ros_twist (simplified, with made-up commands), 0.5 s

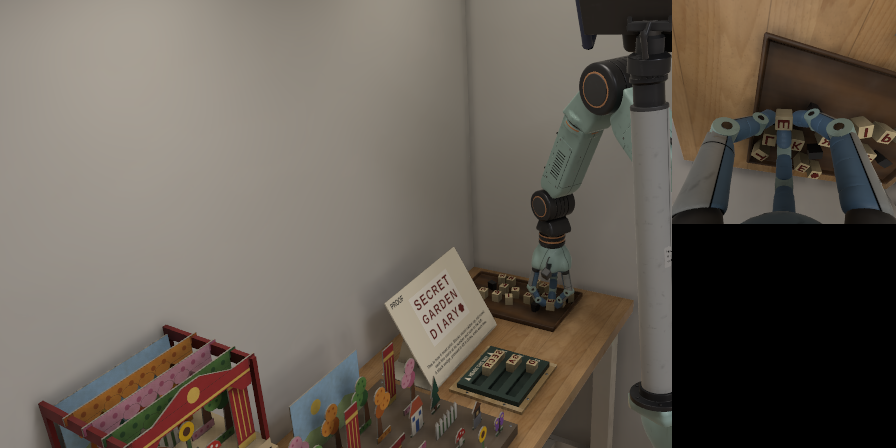R 436 2 34, 0 0 -100, 97 24 0, 16, tips 0 -19 147, 15 10 146, -10 6 146. Base. Camera -822 1017 943, 86 -33 -39, -40 -91 -10

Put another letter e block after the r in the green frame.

twist: {linear: {x: -0.029, y: 0.058, z: 0.051}, angular: {x: -0.02, y: 0.00, z: 0.56}}
gripper: {position: 0.001}
thumb: {thumb_x: 0.000, thumb_y: 0.003, thumb_z: -0.001}
index: {index_x: -0.002, index_y: -0.002, index_z: 0.000}
middle: {middle_x: 0.001, middle_y: 0.001, middle_z: -0.002}
cmd_vel: {linear: {x: 0.000, y: 0.000}, angular: {z: 0.000}}
